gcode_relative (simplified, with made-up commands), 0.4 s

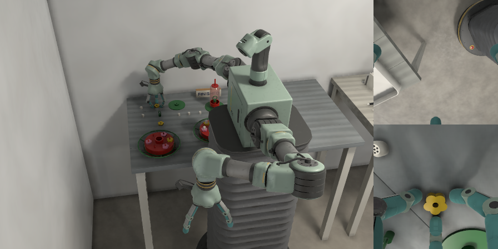R 379 -685 15, -1 0 -100, -91 -42 0, 41, tips 0 -29 147, 25 14 147, -25 15 147. L 303 421 317, 0 0 -100, 0 -100 0, 142, tips 0 82 147, 71 -41 147, -71 -41 147. Base. Camera 473 1263 1352, -11 -79 -61, -99 15 -2

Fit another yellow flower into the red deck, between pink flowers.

T1 G91 G1 X0.0 Y0.0 Z0.0 A0.0 B0.0 C0.0 S29.0
T1 M100 (thumb) 0.0 7.7 -0.1
T1 M100 (index) -5.8 -3.7 -0.2
T1 M100 (middle) 6.4 -3.3 0.0
